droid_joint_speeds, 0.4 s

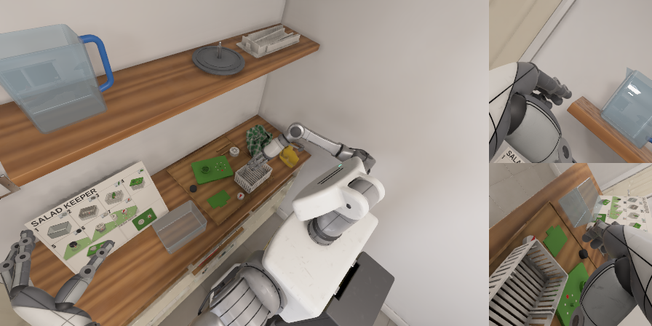R joints -3 66 -1 111 -83 66 95, 449 -350 185, 37 0 -93, -1 100 -1, 104, tips 6 -39 115, 25 142 112, 7 142 113, -12 143 108. L joints 8 57 75 136 -98 86 -93, 361 409 635, 77 -62 -15, -64 -73 -24, 104, tips 9 10 133, 25 -112 135, 6 -113 135, -11 -113 131. Torso joints 885. Base. Camera 91 331 1083, 35 -52 -78, -70 -70 15

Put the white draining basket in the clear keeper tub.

[0.05, -0.20, -0.25, -0.16, -0.19, -0.12, -0.14, 0.00, 0.003, 0.035, 0.026, 0.000, -0.035, 0.030, 0.000, -0.036, 0.030, 0.000, -0.036, 0.030, 0.00, 0.00, 0.00, 0.00, 0.00, 0.00, 0.00, 0.00, 0.000, 0.000, 0.000, 0.000, 0.000, 0.000, 0.000, 0.000, 0.000, 0.000, 0.000, 0.000, 0.000, 0.000, 0.000, 0.000]
